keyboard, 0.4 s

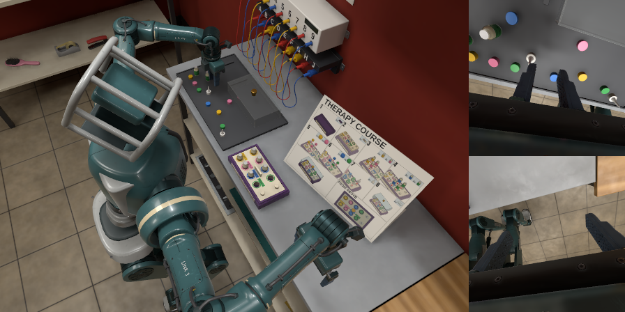R 193 889 286, 0 100 0, 45 0 -89, 110. L -85 1034 1082, 0 100 0, 51 0 -86, 33. Base. Camera 1937, 0 83 56, 100 0 0

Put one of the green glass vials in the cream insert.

L> a25 f15 w73 q1
